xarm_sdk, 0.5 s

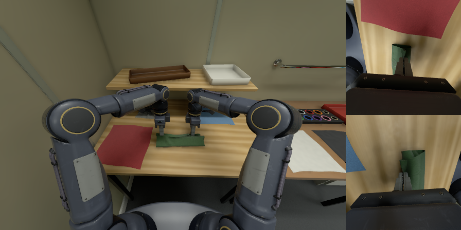R 476 -114 28, -24 0 -97, -97 3 24, 2. L 451 59 63, -21 0 -98, 98 0 -21, 2. Base. Head 0 42. Camera 57 0 549, 74 0 -67, 0 -100 0
right.set_servo_cartesian([476.1, -113.7, 28.0, 166.1, -0.4, -91.4])
right.set_gripper_position(14)
left.set_servo_cartesian([451.0, 59.2, 63.2, -168.1, -0.2, 90.2])
left.set_gripper_position(15)
base.move(0.0, 0.0, 0.0)
head.move(-0.1, 42.1)

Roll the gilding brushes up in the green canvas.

right.set_servo_cartesian([476.1, -113.8, 28.0, 166.1, -0.4, -91.4])
right.set_gripper_position(23)
left.set_servo_cartesian([458.8, 59.8, 55.1, -166.2, 0.2, 88.7])
left.set_gripper_position(23)
head.move(-0.1, 42.2)
